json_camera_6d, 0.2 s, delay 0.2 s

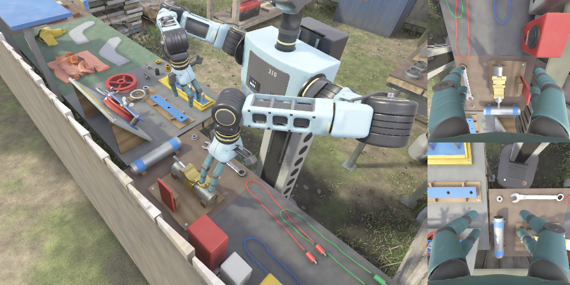R -99 -171 968, 7 62 78, 69 53 -49, 67, tips 19 -41 131, 19 42 131, -19 42 131, -19 -42 131. L 30 78 731, -2 69 72, -72 49 -49, 112, tips 19 66 131, 19 -66 131, -19 -66 131, -19 66 131. Base. Camera 809, 2 -70 -72
{"right": {"position": [-0.099, -0.171, 0.968], "rotation": [0.720, -0.574, 0.389, 0.690, 0.533, -0.490], "gripper": 0.067, "thumb": [0.019, -0.041, 0.131], "index": [0.019, 0.042, 0.131], "middle": [-0.019, 0.042, 0.131], "ring": [-0.019, -0.042, 0.131]}, "left": {"position": [0.030, 0.078, 0.731], "rotation": [0.690, 0.530, -0.492, -0.723, 0.487, -0.490], "gripper": 0.112, "thumb": [0.019, 0.066, 0.131], "index": [0.019, -0.066, 0.131], "middle": [-0.019, -0.066, 0.131], "ring": [-0.019, 0.066, 0.131]}, "base": [0.000, 0.000, 0.000]}

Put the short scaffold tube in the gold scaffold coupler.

{"right": {"position": [-0.107, -0.156, 0.972], "rotation": [0.722, -0.574, 0.388, 0.688, 0.534, -0.491], "gripper": 0.067, "thumb": [0.019, -0.042, 0.131], "index": [0.019, 0.042, 0.131], "middle": [-0.019, 0.042, 0.131], "ring": [-0.019, -0.042, 0.131]}, "left": {"position": [0.029, 0.078, 0.731], "rotation": [0.690, 0.530, -0.492, -0.723, 0.487, -0.490], "gripper": 0.112, "thumb": [0.019, 0.066, 0.131], "index": [0.019, -0.066, 0.131], "middle": [-0.019, -0.066, 0.131], "ring": [-0.019, 0.066, 0.131]}, "base": [0.000, 0.000, 0.000]}
